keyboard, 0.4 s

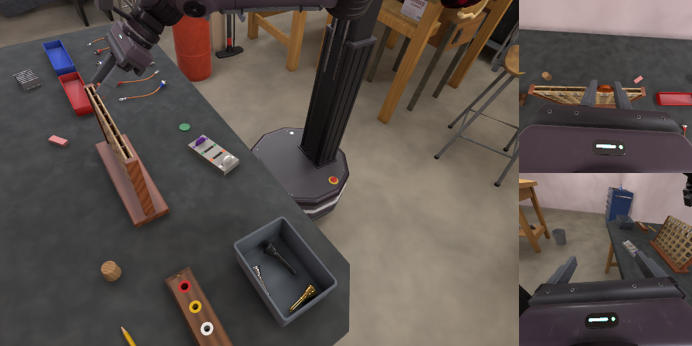R -77 462 999, 43 25 -87, -85 -21 -48, 110. L -299 413 560, -65 66 -38, -51 0 86, 31. Camera 670, 5 77 64, 100 -6 0

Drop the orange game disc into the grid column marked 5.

L> a9 f14 s2 q2 x31
